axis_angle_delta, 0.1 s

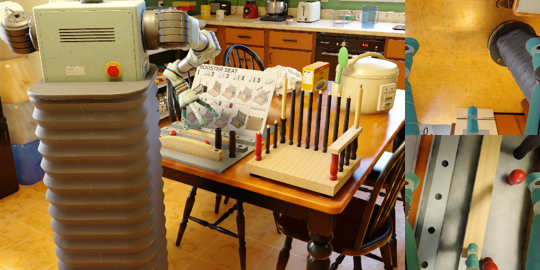R 514 -280 85, -27 -47 -84, -65 74 -21, 142, tips 0 -82 147, 71 41 147, -70 41 147. L 511 256 464, 0 0 -100, 0 -100 0, 142, tips 0 82 147, 71 -41 147, -71 -41 147. Base. Camera -1241 -329 712, 93 2 -36, 2 -100 -2

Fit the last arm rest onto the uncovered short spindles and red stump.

right position: -0.6 -0.8 -1.4; rotation: 0.84 -0.54 0.00 10.0; thumb: 0.0 0.0 0.1; index: 0.0 0.0 0.0; middle: 0.1 0.0 0.0
left position: 0.0 -0.1 0.0; rotation: 0.97 -0.21 -0.12 0.1
base: 0.0 0.0 0.0
